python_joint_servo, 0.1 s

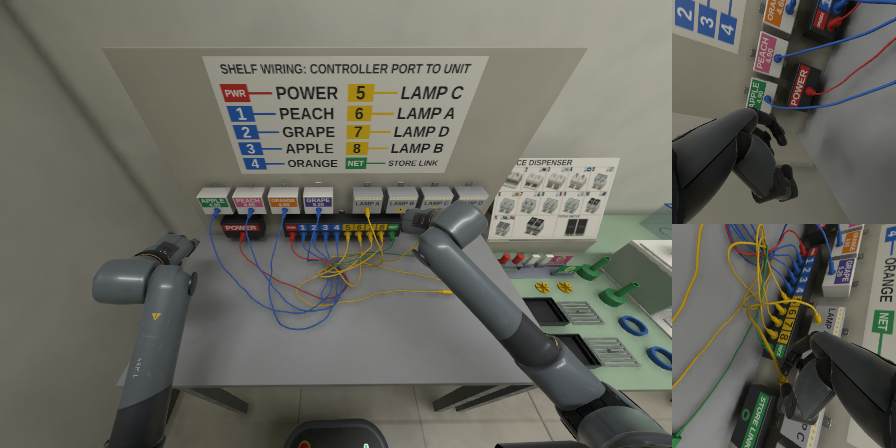R joints 10 40 -20 126 15 -76 -32, 567 -260 162, 48 -55 -68, 59 78 -22, 0, tips 14 34 108, 25 56 109, 6 45 63, -14 43 57. L joints -11 14 4 131 -3 -66 -21, 497 402 141, 29 52 -81, -95 25 -18, 16, tips 17 -24 108, 26 -68 109, 6 -44 75, -13 -40 66. Torso joints 703. Base. Camera 132 -2 622, 71 -2 -70, -3 -100 0
right.servo_j([0.174, 0.697, -0.356, 2.206, 0.266, -1.328, -0.564])
right.gripper.move(0.000)
right.move_thumb(0.014, 0.034, 0.108)
right.move_index(0.025, 0.056, 0.109)
right.move_middle(0.006, 0.045, 0.063)
right.move_ring(-0.014, 0.043, 0.057)
left.servo_j([-0.192, 0.249, 0.073, 2.279, -0.049, -1.145, -0.370])
left.gripper.move(0.016)
left.move_thumb(0.017, -0.024, 0.108)
left.move_index(0.026, -0.068, 0.109)
left.move_middle(0.006, -0.044, 0.075)
left.move_ring(-0.013, -0.040, 0.066)
torso.move(0.703)
base.move(0.000, 0.000, 0.000)

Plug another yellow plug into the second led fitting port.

right.servo_j([0.117, 0.751, -0.296, 2.259, 0.441, -1.154, -0.734])
right.move_thumb(0.020, 0.055, 0.096)
right.move_index(0.023, 0.037, 0.095)
right.move_middle(0.006, 0.044, 0.064)
right.move_ring(-0.013, 0.043, 0.057)
left.move_thumb(0.017, -0.023, 0.108)
left.move_middle(0.006, -0.044, 0.074)
left.move_ring(-0.013, -0.041, 0.066)
